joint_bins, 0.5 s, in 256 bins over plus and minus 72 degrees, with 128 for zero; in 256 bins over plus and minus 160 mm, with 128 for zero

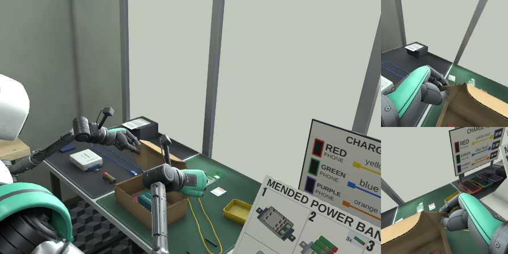R joints 43 39 -31 122 20 -77 103, 588 -130 153, 49 59 -64, 76 -64 0, 0, tips 15 41 124, 27 50 125, 10 55 126, -9 41 57, -22 41 52. L joints 39 34 -24 121 18 -77 96, 591 138 152, 50 -58 -64, -76 -65 0, 0, tips 13 -40 123, 23 -51 124, 2 -53 125, -10 -41 57, -21 -40 52. Torso joints 223. Base. Camera -108 -773 751, 67 63 -40, 70 -71 5

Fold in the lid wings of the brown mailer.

132 116 116 132 102 102 148 0 130 128 128 128 129 128 127 127 127 128 130 127 128 129 127 132 118 115 132 101 105 147 0 127 129 129 128 129 127 128 128 128 128 126 127 128 128 128 128 128 128 128
